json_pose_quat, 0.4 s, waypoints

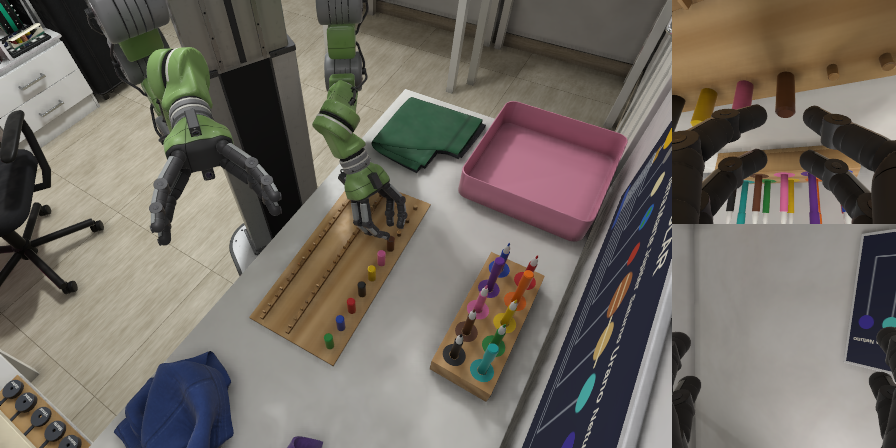R 535 -192 1185, 97 -11 -21, 9 99 -10, 126, tips 18 -74 147, 18 74 147, -18 74 147, -18 -74 147. L 440 119 839, 57 15 -81, -25 97 0, 25, tips 19 21 146, 18 -20 147, -18 -20 146, -18 20 147. Base. Camera 942 -183 1634, -57 21 -80, 43 90 -7
{"right": {"position": [0.535, -0.192, 1.185], "rotation": [0.626, 0.001, 0.777, -0.067], "gripper": 0.126, "thumb": [0.018, -0.074, 0.147], "index": [0.018, 0.074, 0.147], "middle": [-0.018, 0.074, 0.147], "ring": [-0.018, -0.074, 0.147]}, "left": {"position": [0.440, 0.119, 0.839], "rotation": [0.308, -0.122, 0.943, 0.038], "gripper": 0.025, "thumb": [0.019, 0.021, 0.146], "index": [0.018, -0.020, 0.147], "middle": [-0.018, -0.020, 0.146], "ring": [-0.018, 0.020, 0.147]}, "base": [0.000, 0.000, 0.000]}

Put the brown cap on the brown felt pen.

{"left": {"position": [0.461, 0.125, 0.816], "rotation": [0.305, -0.120, 0.944, 0.042], "thumb": [0.019, 0.019, 0.146], "index": [0.018, -0.019, 0.146], "middle": [-0.018, -0.019, 0.146], "ring": [-0.018, 0.019, 0.147]}}
